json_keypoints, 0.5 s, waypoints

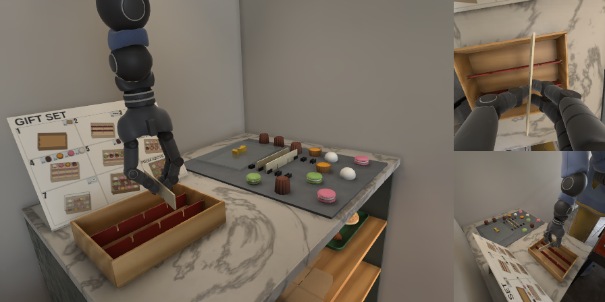R 352 -706 973, -6 -2 -100, -93 -36 6, 0, tips 0 -10 176, 15 9 178, -15 9 177. Base. Camera 308 -107 1225, -18 -93 -30, -98 21 -6
{"arm": {"points": [359.3, -703.7, 1093.0, 361.7, -702.7, 972.6, 343.0, -709.8, 973.8], "thumb": [0.0, -10.0, 175.5], "index": [15.2, 9.0, 177.5], "middle": [-15.2, 9.2, 177.1]}, "base": [0.0, 0.0, 0.000]}

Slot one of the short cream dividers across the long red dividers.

{"arm": {"points": [452.7, -658.5, 1077.5, 454.6, -657.0, 957.1, 438.0, -668.1, 958.3], "thumb": [0.0, 11.9, 163.0], "index": [15.2, -9.8, 168.7], "middle": [-15.2, -7.6, 169.0]}, "base": [-0.1, 0.0, -0.001]}
